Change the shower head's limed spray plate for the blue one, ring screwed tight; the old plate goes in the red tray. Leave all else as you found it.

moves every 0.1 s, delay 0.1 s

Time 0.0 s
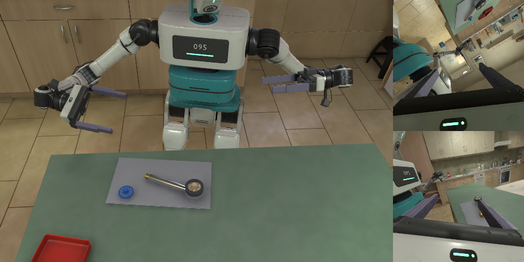C543 R437681467598507480479531407128e387701550 L563668492401507491506461408128e622707560

hold
B505500504
B518500514
B534501525
B543501531
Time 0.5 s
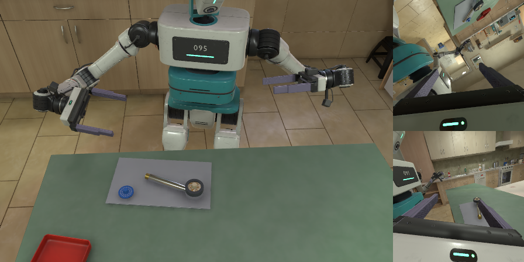C543 R440681458598507483482531407128e387701538 L564668488401507487509461409128e621707557

R501501498 B542501531
B532501524
B516500512
R499499502
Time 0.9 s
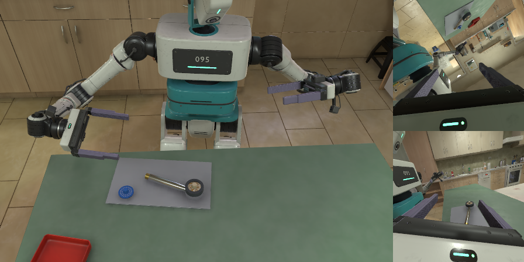C543 R446682438599507491489532406128e387701516 L568669477402507480516461409128e620707551

R499498503
B493501495
R501501499 B488501492
hold
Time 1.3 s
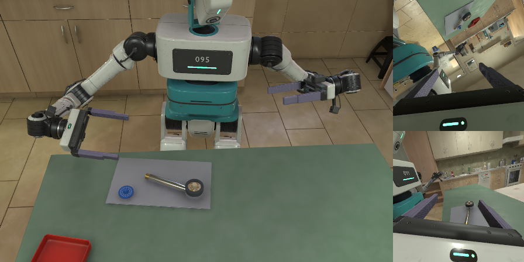C543 R445681442599507490488532406128e387701520 L567668479402507481514461409128e620707552

hold
hold
hold
hold
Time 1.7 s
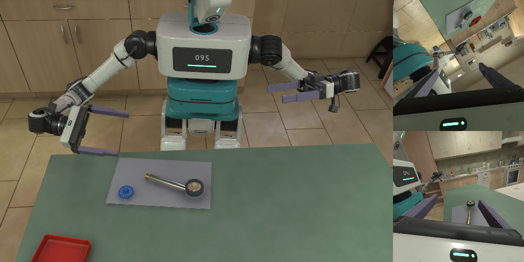C543 R445681443599507489488531406128e387701521 L567668480402507481514461409128e620707552

hold
hold
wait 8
B499500499
B497500498
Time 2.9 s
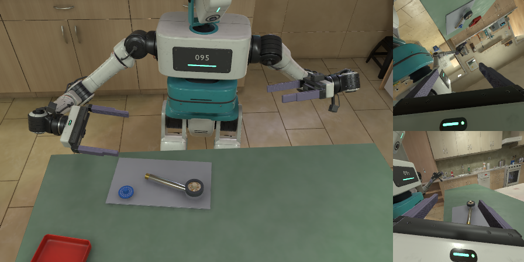C543 R445681443599507489488531406128e387701521 L567668480402507482514461409128e620707552

B495500496
B495500496
B500500500
Le496506495
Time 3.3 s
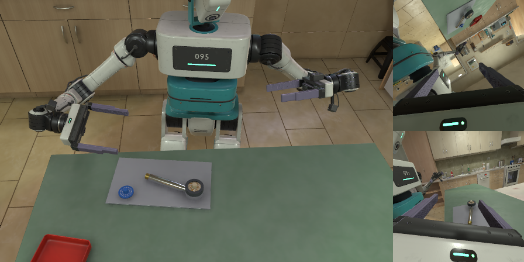C543 R444681446599507488487531406128e387701523 L567668481402507482513461409128e621707553

Le491514488
Le488518482
Le487518480
Le487517479
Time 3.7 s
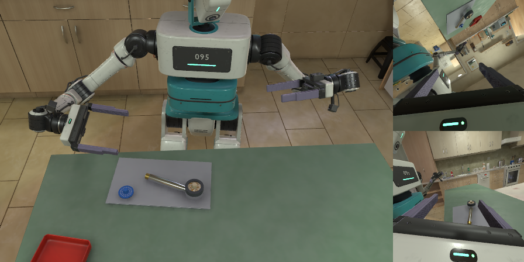C543 R444681445599507489487531406128e387701523 L567668481402507482514461409128e616713546

R502501500500500501500 L496502498500500499500e490512483
R504503499500500503500 L490506495501500496500e497504490
R508507498500500505500 L481512489501500493500e504498492
R513512497499501508500 L471518482502500489500
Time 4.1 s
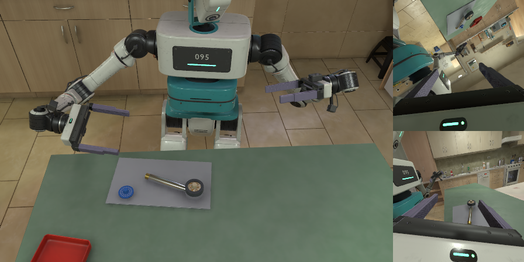C543 R446682444599510489486531406128e387701522 L564670479402511482512461409128e614716541

R516515496499502510500 L464523478502500486500
R516515496499501511500 L461526476503500484500
R515515496499501511500 L460527474503500484500
R514515495499501512500 L461527472503500483500
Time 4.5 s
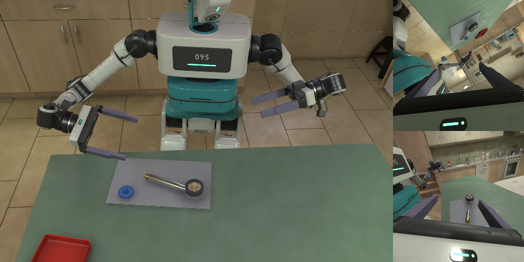C543 R453688443596524487481527406128e386699521 L548680469407532484503463407128e623710531

R512514496499501511500 L464525474502499483500e522471453
R510513496499501510500 L469522476502499484500e514472450
R509512496500501510500 L472520478502499485500e504476447
R509511496500502510500 L475520477502499485500e486491442
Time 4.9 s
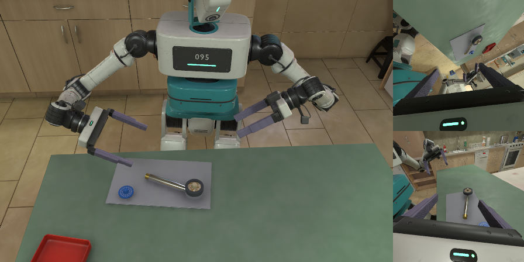C543 R458694441591539485475522406128e385697519 L533691458418555486494468406128e630698509

R508511496499502510500 L475519477502499484500e472500439
R508511496499501510500 L474518476503499483500e468492439
R507511496499501511500 L474518475503500482500e465486442
R507511495499501511500 L476516474502500482500
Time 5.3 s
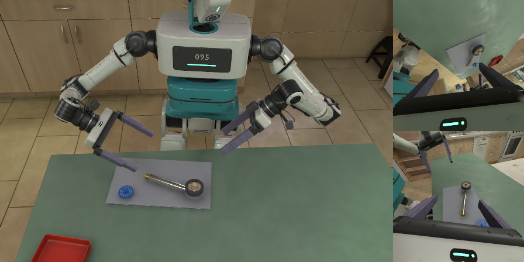C543 R462699439583553483470517406128e385694515 L522699448433574489487474404128e616695483

R506511495499501511500 L477514474502500481500
R505510496499501511500 L478511475503500481500
R504509496499501512500 L480508476503499481500e458469461
R503507496499501512500 L482505476503499482500e464459466
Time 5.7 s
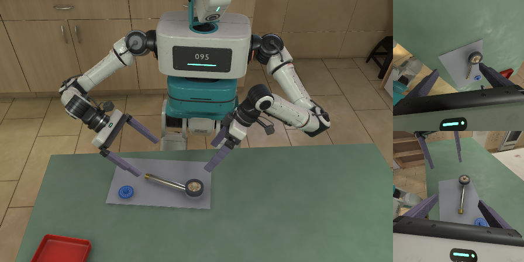C543 R464703437574565481467511406128e385693511 L513704438453588493481482403128e601689467

R502507495499501511500 L483503475503500482500e463454471
R502507496499501511500 L484500475502500482500e459452476
R501506496499501511500 L484497476502500482500e456451482
R500507497500501509500 L487497479502500484500e458457489
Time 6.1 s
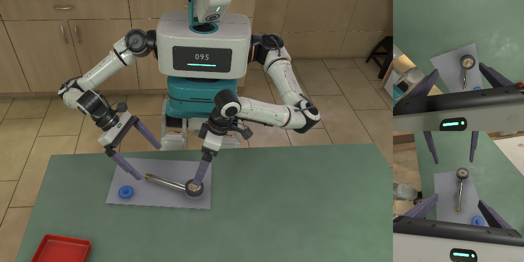C543 R465707435560578479464503407128e387690503 L505706426483599498478494403128e579664452

R500508498500501506500 L490500483502500487500e463469495
R501508499 L494503489501500492500e477480498
R501506500500500501500 L497504495e491491499
R500503500 L499503498499500500500e499496500
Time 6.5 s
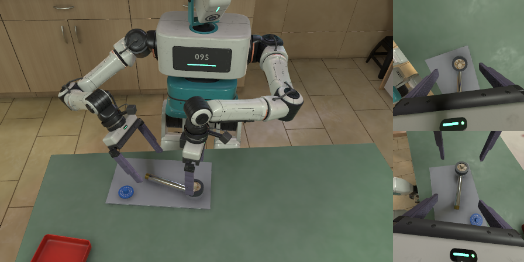C543 R465710434553582479463500407128e388690501 L501706420500600501477501403128e568655451

hold
hold
R500500500
hold
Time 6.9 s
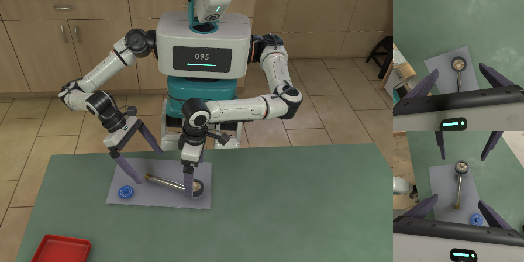C543 R465711434553582479463500407128e388690501 L501707420500600500477500403128e568654451

hold
R501504500500500500481 L500504500500500500487
R501510500500500500460 L500509500500500500462
R502516500500499500460 L500515499
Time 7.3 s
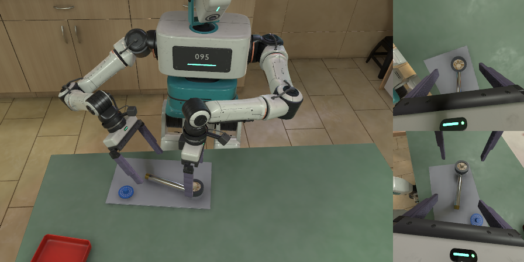C543 R465712434553582479463500407128e388691502 L501708420500600500477500403128e568655451

R502521499500499500460 L500519499500500499460
R505521498500500500460 L500519500500500499466
R507518498500500500460 L500516500500500500484
R508515497500500500467 L501514500
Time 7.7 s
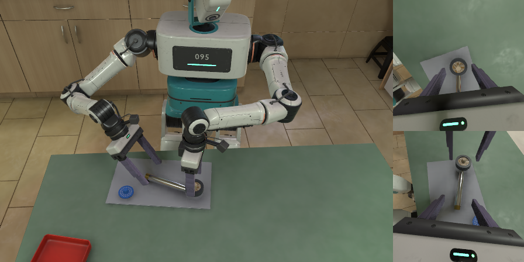C543 R467720434553582479464500407068e390694503 L501715420501600500477500403076e568659451

R507513497500500500485 L500512500
R505509498 L500509500
R504505499 L500506500
R502503499 L500503500
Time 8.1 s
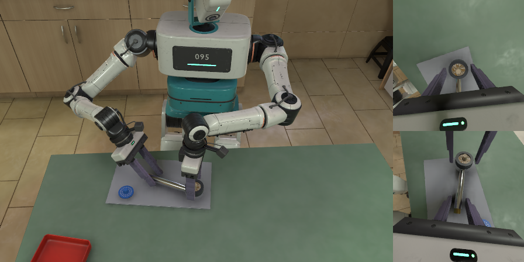C543 R470725433554582479464500407042e391696503 L501720420500600500477500403076e569661451

L500501500500500500497
L500500500500500500497
R500499500500500500460
R500499500500500500460
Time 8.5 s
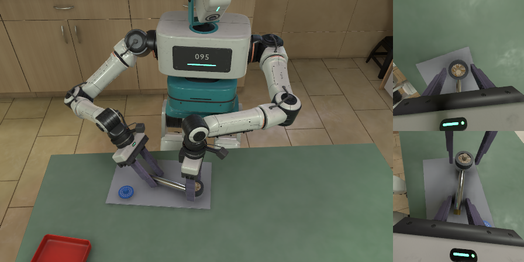C543 R470726433554582479464500407042e392696503 L501721420500600500477500403073e569661451

R500500500500500500460
hold
hold
R500500500500500500472
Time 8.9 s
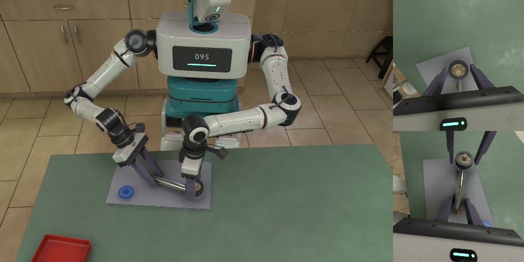C543 R470726432554582479464500407024e392696503 L501721420500600500477500403073e569661451

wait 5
L500500500500500500460
L500500500500500500460
L500500500500500500460
hold
L500500500500500500460
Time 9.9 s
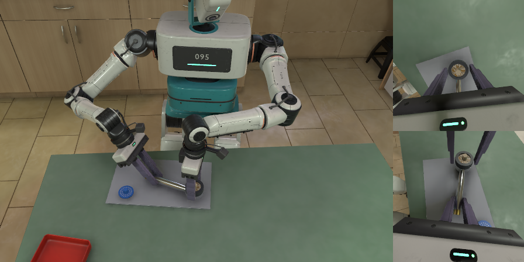C543 R470726432553582479463500407023e392696503 L501721420500600500477500403059e569661451

L500500500500500500490
L500500500500492500490
L500500500500478500490
L500500500500464500500
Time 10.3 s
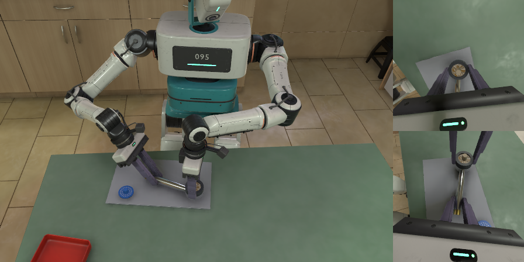C543 R470726432553582479464500407023e392696503 L501721420500600500486500401059e569661451

L500500500500453500500
L500500500500448500500
L500500500500447500500
L500500500500446499500
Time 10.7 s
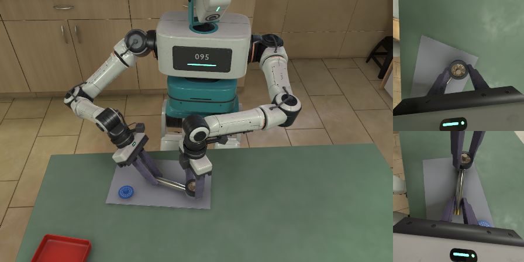C543 R470726432553582479464500407023e392696503 L501720420500600500562500421059e569662451

L500500500500446499500
L500500500500446500500
L499500500500446500500
L499500500500447500500e499507501
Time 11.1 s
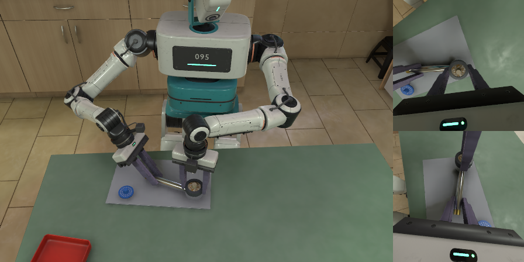C543 R470726432553582479463500407023e391696503 L501720420500600500600500491059e569664452

L499500500500447500500
L499500500500446500500
L499500500501446500500
L499500500501446500500
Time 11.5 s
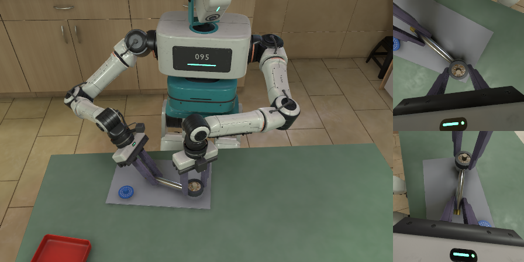C543 R470726432553582479463500407023e392697503 L502720420500600500575500566059e568666452

L499500500501446500500
L499500500500451500500
L499500500500459500500
L499500500501471500510
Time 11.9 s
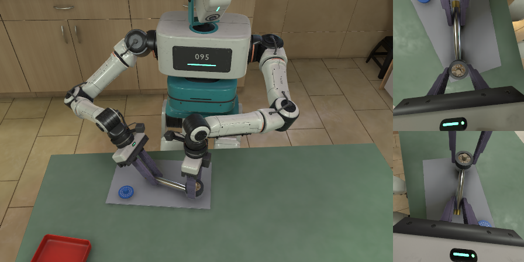C543 R470726432553582479463500407023e392697503 L502720420500600499513501599059e568668452

L499500500501486500500
hold
hold
hold
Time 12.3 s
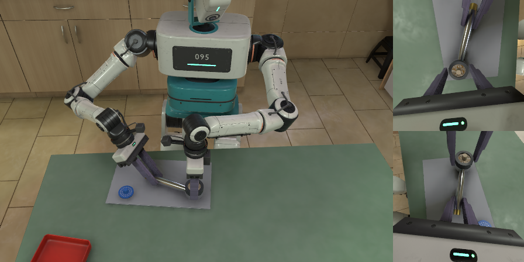C543 R470726432553582479463500407023e392696503 L501720420500600500500500600069e567668452

hold
L500500500500509500500
L500500500500523500500
L500500500500536500500
L500500500500547500500
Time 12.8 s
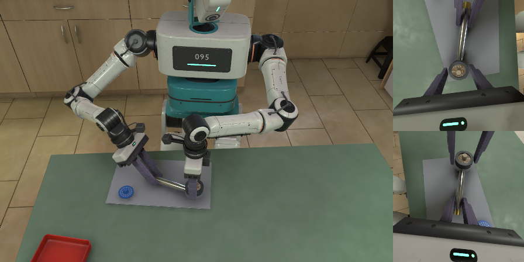C543 R470726432553582479463500407023e391696503 L501720420500600500523500597069e567667452

L500500500499553500500
L500500500499555501500
L500500500500555501500
L500500500500555500500
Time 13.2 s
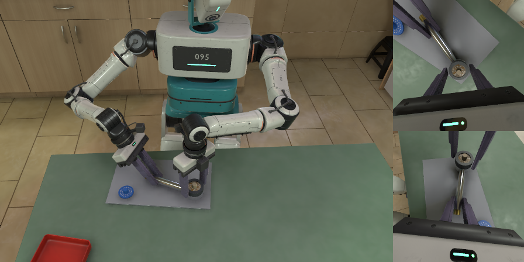C543 R470726432553582479463500407023e391696503 L501720420500600500586500552069e568665452

L500500500500555500500
L500499500500555500500
L500500500500554501500
L500500500500554501500
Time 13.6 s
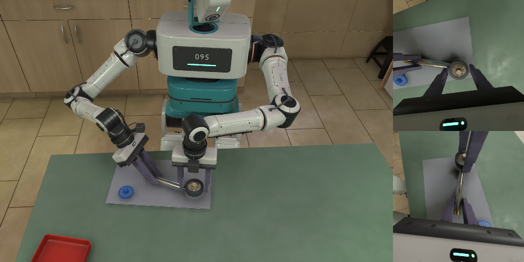C543 R470726432553582479463500407023e392696503 L501720420500600500596500472069e568663452

L500500500500555500500
L500500500499555500500
L500500500500555501500
L501500500500555501500
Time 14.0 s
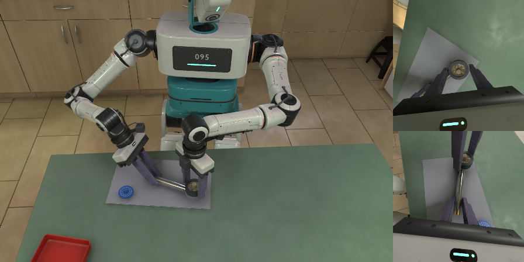C543 R470726432553582479463500407023e391696503 L501720420500600500544500410069e569661451

L500500500500555500500
L500500500500554500500
L500500500500554500500
L500500500500555500500
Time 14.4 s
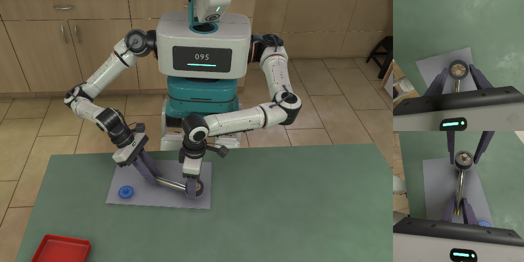C543 R470726432553582479463500407023e392696503 L501720420500600500465500407069e569660451

L500500500500555500500
L500500500500555501500
L500500500500555501500
L500500500500555500500
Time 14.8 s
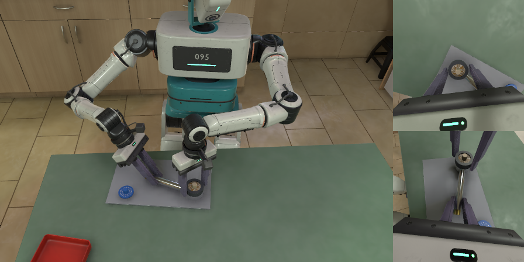C543 R470726432553582479463500407023e391696503 L501720420500600500407500463069e569659451

L500500500500555500500
L500500500500554500500
L500500500500550500500
L500500500500543500500
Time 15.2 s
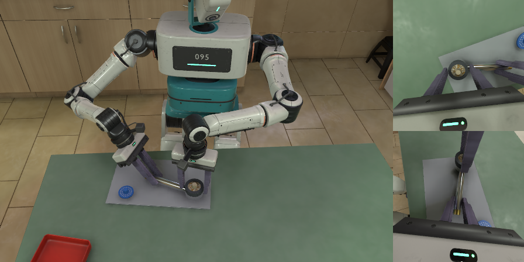C543 R470726432553582479463500407023e391696503 L501720420500600500409500542069e569658451

L500500500500529500500
L500500500500513500500
hold
hold
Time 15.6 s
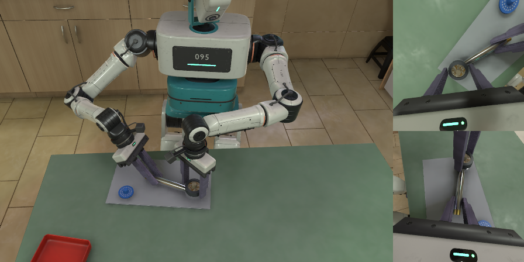C543 R470726432553582479463500407023e391696503 L501720420500600500430500572069e569658451

L500500500500500500460
L500500500500500500460
L500500500500500500460
hold
hold
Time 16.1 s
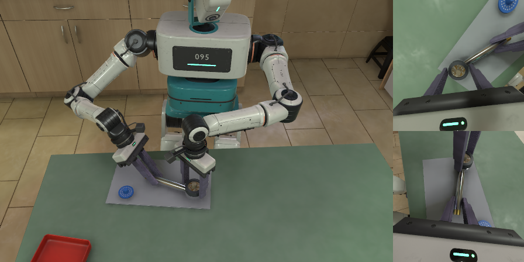C543 R470726432553582479463500407023e392696503 L501720420500600500430500572059e569658451

L500500500500500501490
L500500500500500501490
L500500500500500500490
hold
hold
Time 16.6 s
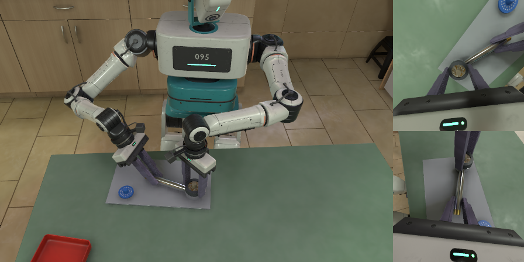C543 R470726432553582479463500407023e392696503 L501720420500600500430500572059e569658451

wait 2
L500499500500485500500
L500499500500469500500e499505500
L500499500500457500500
L500500500500449500500
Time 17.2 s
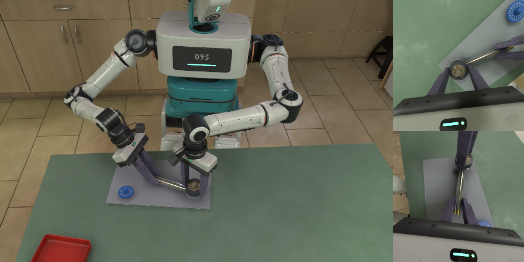C543 R470726432553582479464500407023e392696503 L501720420500600500412500547059e569659451

L499500500500446500500
L499499500500445500500
L499499500500445500500
L499500501500445500500
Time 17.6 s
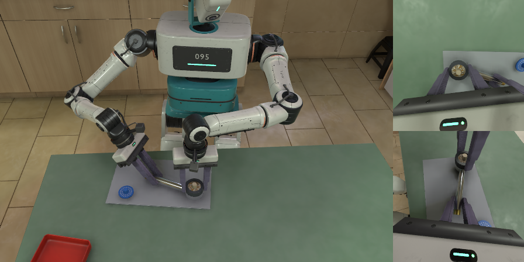C543 R470726432553582479463500407023e391696503 L502720420500600500405500468059e569660451

L499500501500445500500
L499500500501445500500
L499500500501445500500
L499500500500445500500
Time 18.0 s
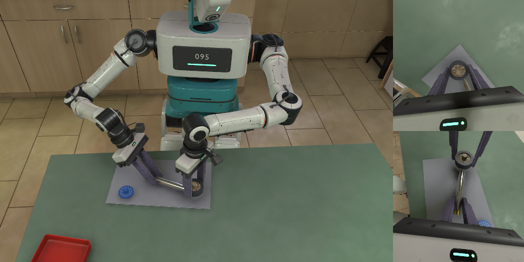C543 R470726433553582479463501407023e392696503 L502720420500600500460500409059e569660451

L499500500500446500500
L499500500500446500500
L499500500500445500500
L499500500500445500500
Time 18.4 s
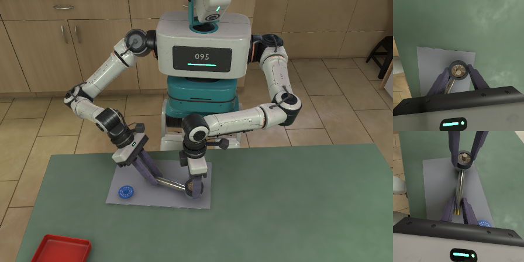C543 R470726432553582479463501407023e392696503 L502720420501600500539499408059e569661451

L499500500500445501500
L499500500500445501500e499506500
L499500499501445501500
L499500499501445501500
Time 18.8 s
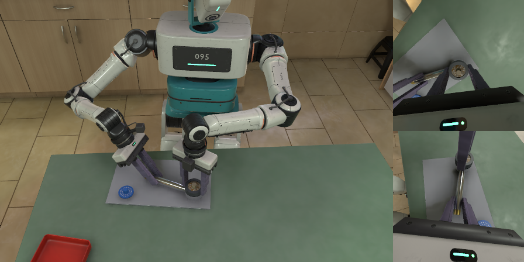C543 R470726432553582479463500407023e392696503 L501720420501600500594499467059e568663452

L499500499500445501500
L500500499500445500500
L500500499500445501500
L500500499500445501500e500508501
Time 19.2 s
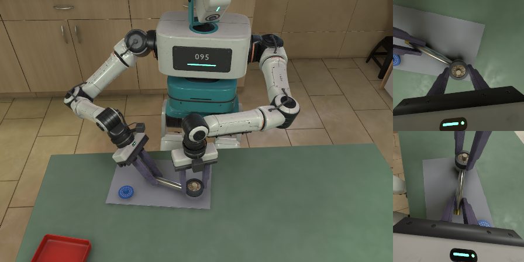C543 R470726432553582479463500407023e392696503 L501720420501600500588499547059e568665452

L500500499500445500500
L500500500500446500500
L500500500500453500500
L500500500500463500510
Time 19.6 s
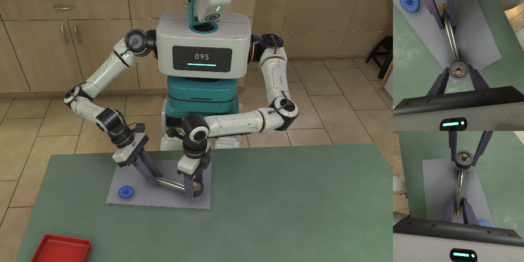C543 R470726432553582479463500407023e391696503 L501720420500600500527500596059e567667452

L500500500500479500500
L500500500500493500500
hold
hold
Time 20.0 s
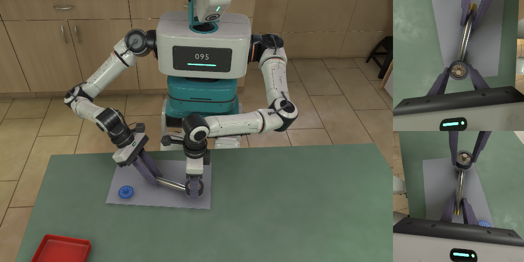C543 R470726432553582479463500407023e392696503 L501720420500600500501500600066e567668452

hold
L500500500500502500500
L500500500500515500500
L500500500500530500500
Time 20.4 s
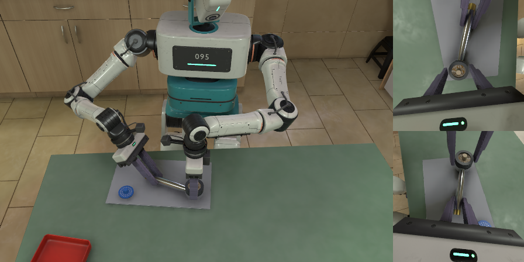C543 R470726432553582479463500407023e392696503 L501720420500600500510500599069e567667452

L500500500500542500500
L500500500500550501500
L500500500500554501500
L500499500500555500500
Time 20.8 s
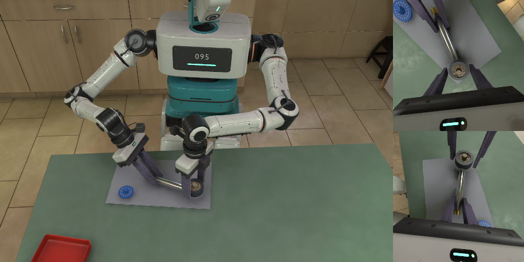C543 R470726432553582479463500407023e391696503 L501720420500600500573500568069e568665452

L500499500499555500500
L500500500499555501500
L500500500500555501500
L500500501500555500500
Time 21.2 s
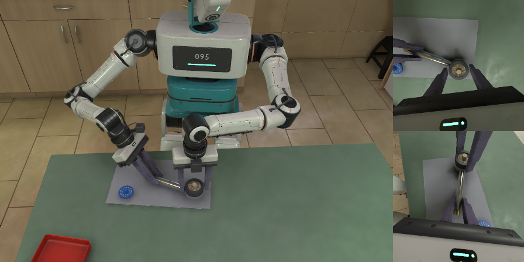C543 R470726432553582479463500407023e391696503 L501720420500600500600500492069e568663452

L500500500500555500500
L500500500500555500500
L500500500500555501500
L500500500500554501500
